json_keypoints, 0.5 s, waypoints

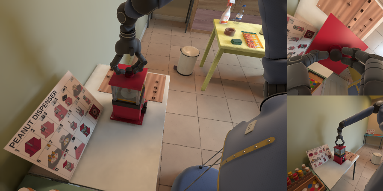R 718 -57 297, 0 0 -100, -64 -77 0, 34, tips 0 -29 159, 15 27 160, -15 27 160. Base. Camera 402 451 788, 28 -61 -74, -89 -46 5
{"arm": {"points": [718.1, -56.3, 416.9, 735.7, -36.1, 296.9, 701.3, -77.2, 296.9], "thumb": [0.0, -29.0, 158.9], "index": [15.2, 26.9, 160.1], "middle": [-15.2, 27.3, 160.0]}, "base": [0.0, 0.0, 0.000]}

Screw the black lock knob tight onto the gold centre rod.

{"arm": {"points": [717.1, -56.5, 417.7, 708.6, -31.2, 297.7, 725.6, -81.9, 297.8], "thumb": [0.0, -28.7, 158.9], "index": [15.2, 27.1, 160.1], "middle": [-15.2, 27.8, 159.6]}, "base": [0.0, -0.1, -0.001]}
